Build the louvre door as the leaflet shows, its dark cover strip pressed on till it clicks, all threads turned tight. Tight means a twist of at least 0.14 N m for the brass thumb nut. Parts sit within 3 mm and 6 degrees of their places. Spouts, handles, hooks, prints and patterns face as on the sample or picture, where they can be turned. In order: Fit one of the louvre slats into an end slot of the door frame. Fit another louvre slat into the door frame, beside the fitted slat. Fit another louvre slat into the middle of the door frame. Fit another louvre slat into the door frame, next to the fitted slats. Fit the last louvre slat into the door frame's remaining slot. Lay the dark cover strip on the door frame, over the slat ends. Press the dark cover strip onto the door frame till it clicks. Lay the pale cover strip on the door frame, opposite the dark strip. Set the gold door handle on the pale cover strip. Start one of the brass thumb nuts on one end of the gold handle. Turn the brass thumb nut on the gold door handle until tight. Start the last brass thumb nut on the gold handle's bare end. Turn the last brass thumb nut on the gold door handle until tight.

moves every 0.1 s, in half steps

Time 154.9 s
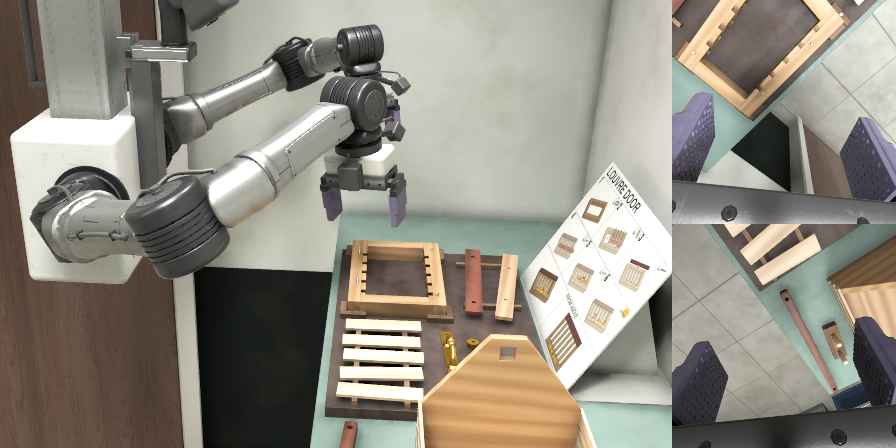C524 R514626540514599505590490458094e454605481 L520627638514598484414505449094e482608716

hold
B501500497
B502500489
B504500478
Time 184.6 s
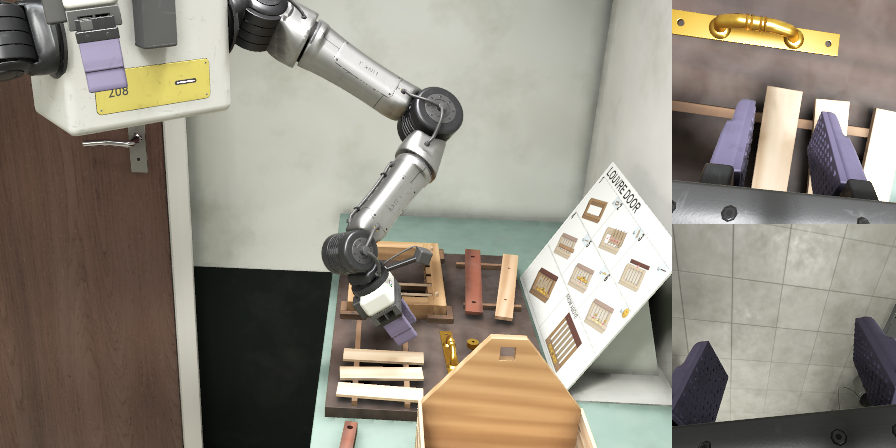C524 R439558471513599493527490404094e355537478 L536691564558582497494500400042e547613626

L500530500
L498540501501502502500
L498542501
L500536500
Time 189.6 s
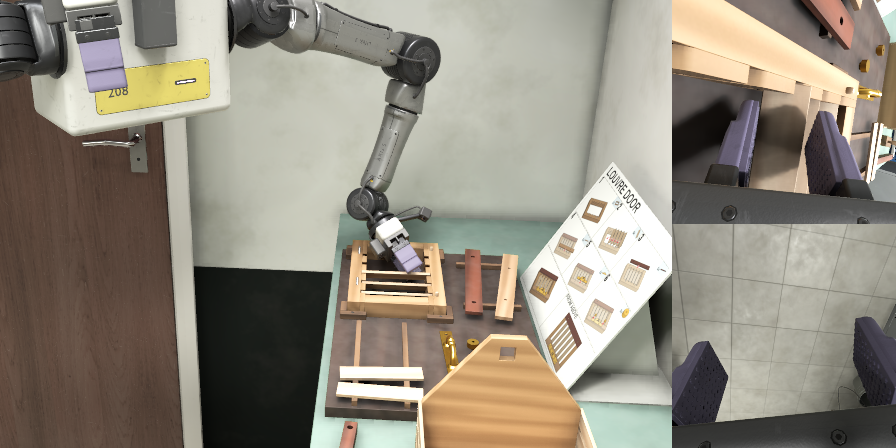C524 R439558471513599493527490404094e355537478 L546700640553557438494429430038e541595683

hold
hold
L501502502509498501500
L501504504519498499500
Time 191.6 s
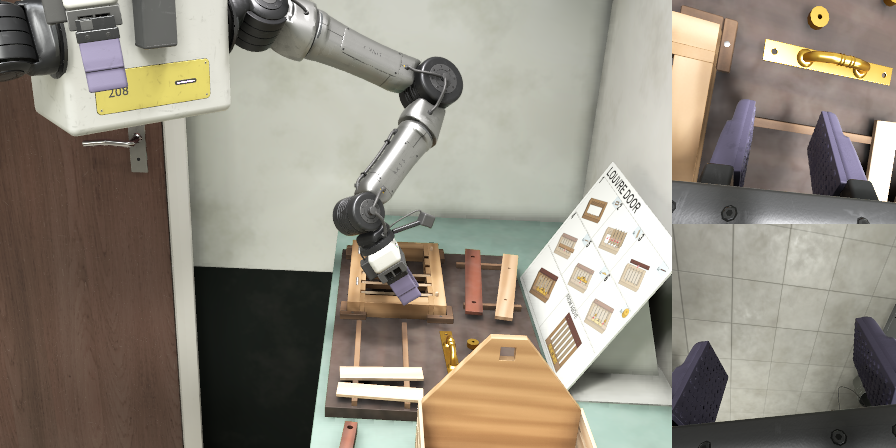C524 R439558471513599493527490404094e355537478 L539687590556582487498485401042e550604654

L484492390511496500500
L485492392511498500500
L484492390513498499500e488522389
L484496395513498499500e482518391
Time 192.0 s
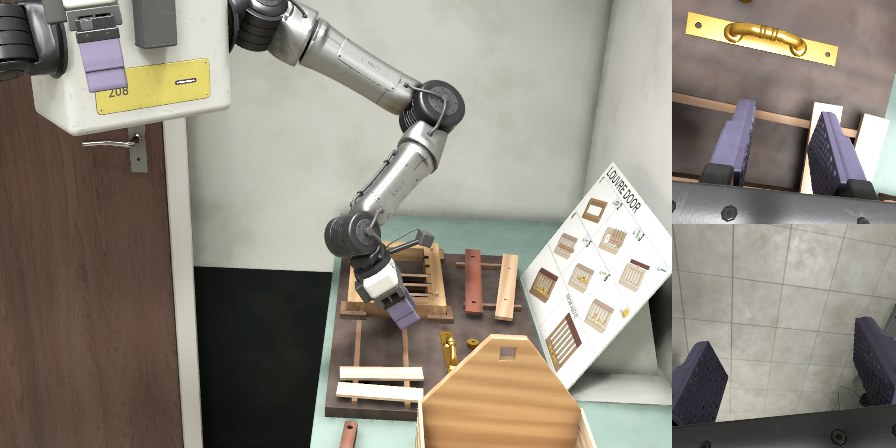C524 R439558471513599493527490404094e355537478 L536685564556583497500496400042e548611632

L485508409509498501500e478518408
L488524434507498501500
L494532464
L498532486
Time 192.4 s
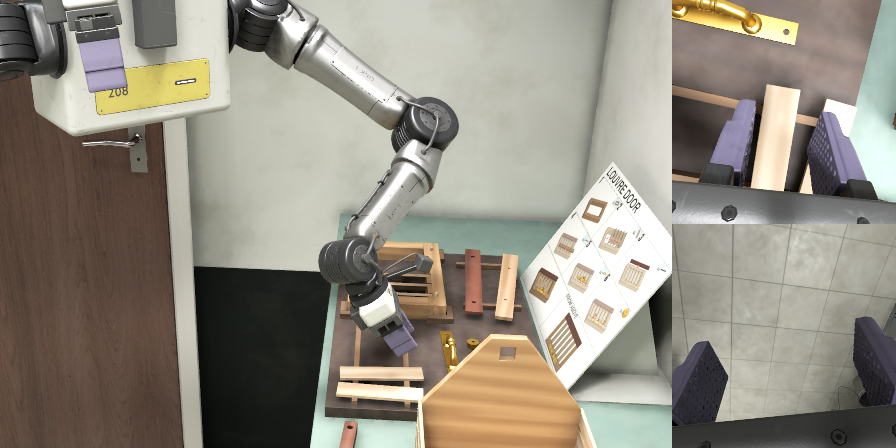C524 R439558470513599493527490404094e355537478 L534690551556583501502500400042e544615616

L499520498
hold
L500500500
hold
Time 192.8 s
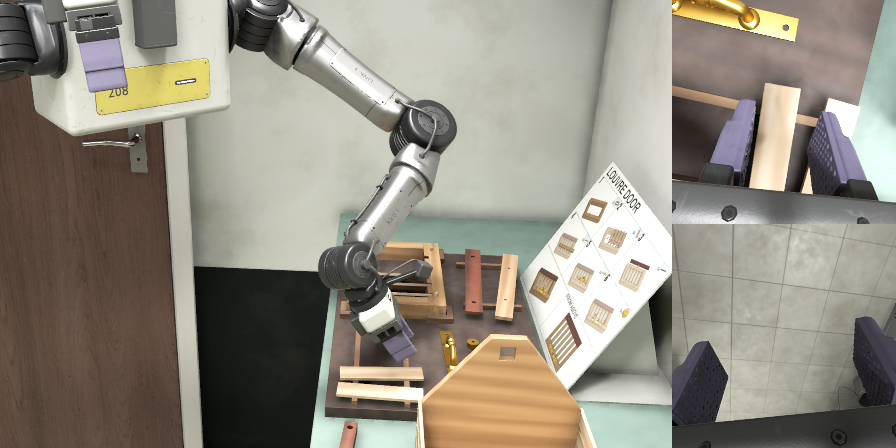C524 R439558471513599493527490404094e355537478 L534691551556583501502500400042e543616615

hold
hold
L500514500
L500530500
L500542500
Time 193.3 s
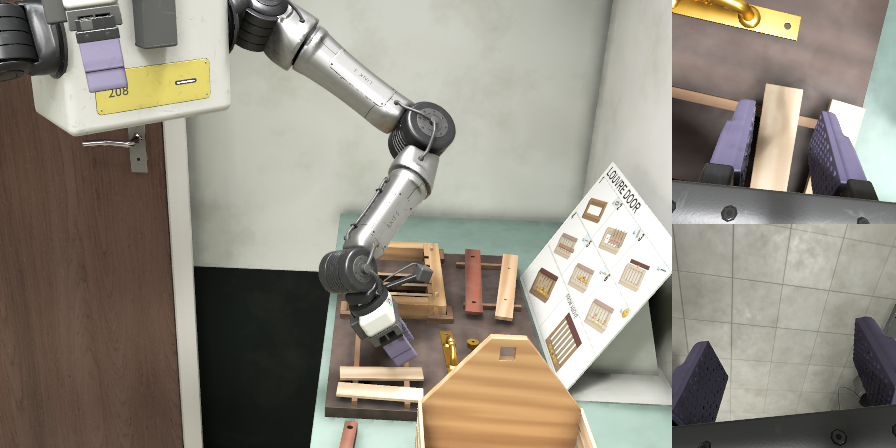C524 R439558471513599493527490404094e355537478 L534694551556583501502500400042e542618615

L500542500
L500536500
L498528501
L500514500
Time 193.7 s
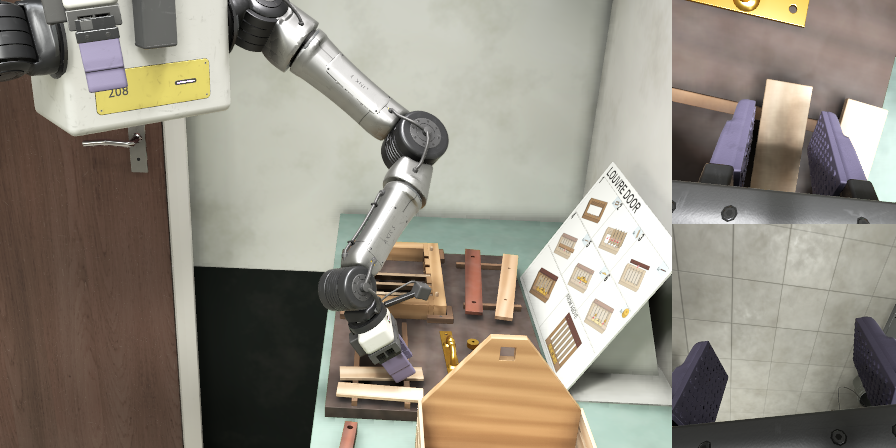C524 R439558471513599493527490404094e355537478 L534702552556583501501500400042e539621614

hold
hold
L500500500502502499460
hold
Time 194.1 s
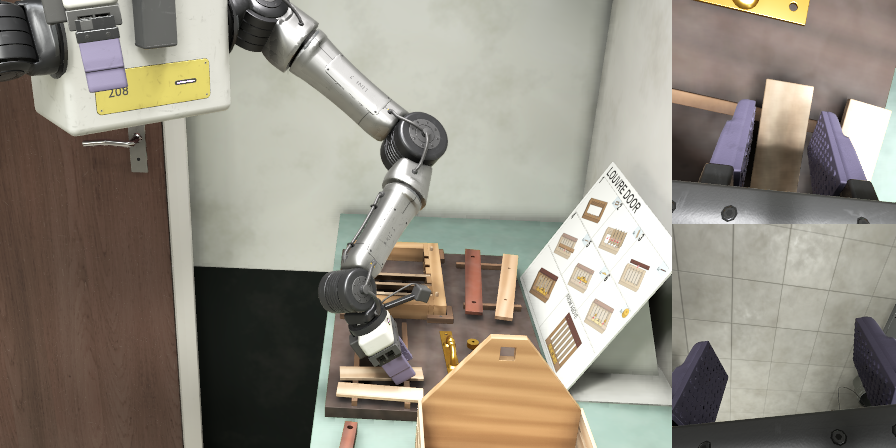C524 R439558471513599493527490404094e355537478 L534703552556583501501500400042e539621614

L500500500500500500500
hold
L500500500
hold
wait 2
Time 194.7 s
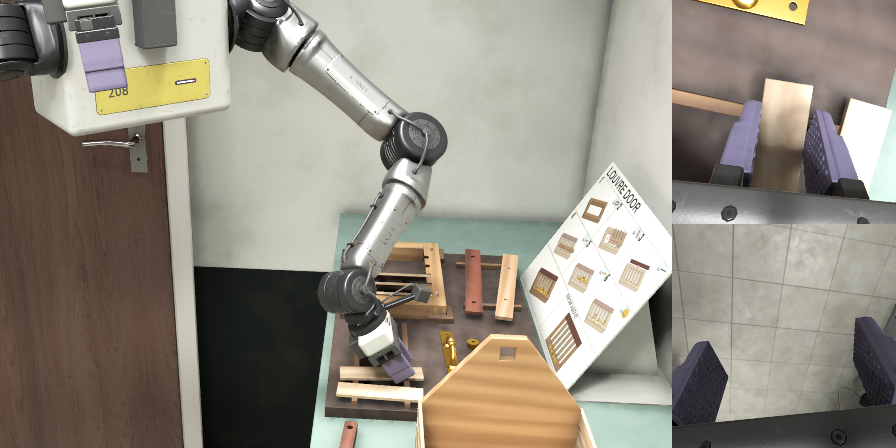C524 R439558471513599493527490404094e355537478 L534703551556583501501500400034e539621614

L500484500
L501466502
L503442507497500499500
L503432518496500500500
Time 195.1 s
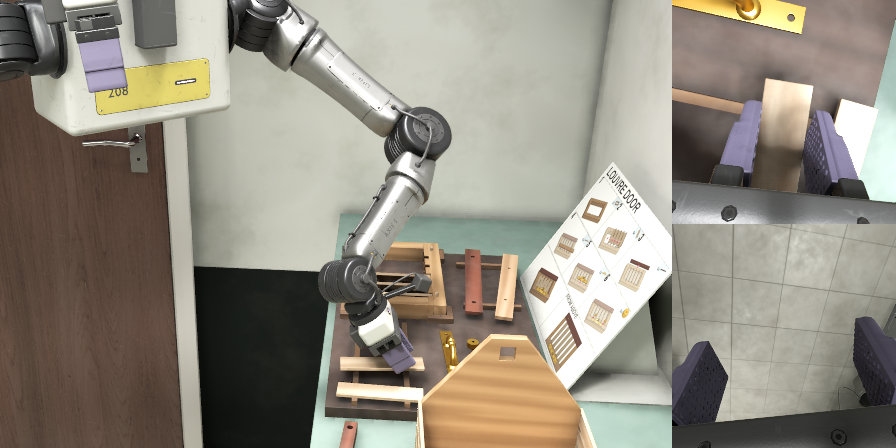C524 R439558471513599493527490404094e355537478 L534696552556583500501499400034e541619616

L507444549487500501500
L512468577481502501500
L516488599477502501500
L516496604475502502500
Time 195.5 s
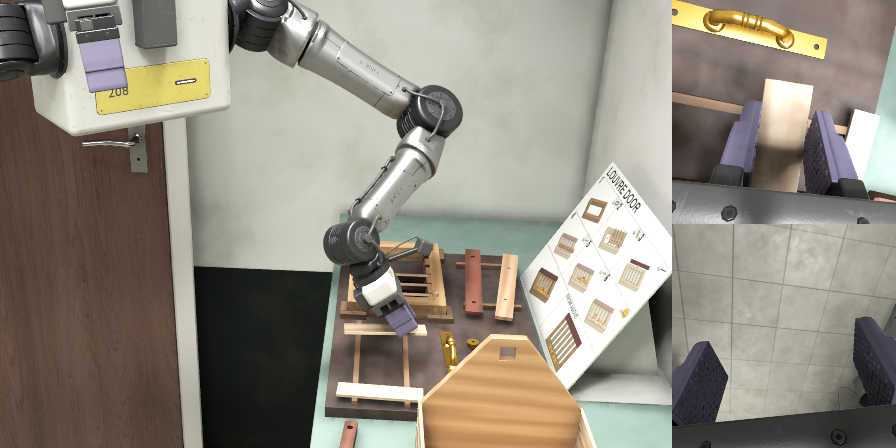C524 R439558471513599493527490404094e355537478 L536688566556582489500487401034e548612634

L516500604475502502500e514464615
L516500604474502500500e506460612
L516500604474502500500e499458610
L516500604473504502500e491454607
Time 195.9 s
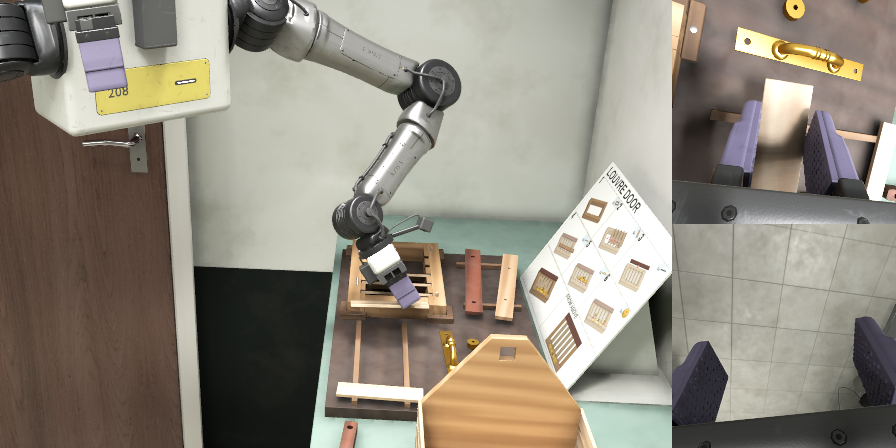C524 R439558471513599493527490404094e355537478 L539687588555579473499468405034e549604658

L515500602473504502500e488450598
L515498602475502502500
L515500602474502500500
L516498604474502500500
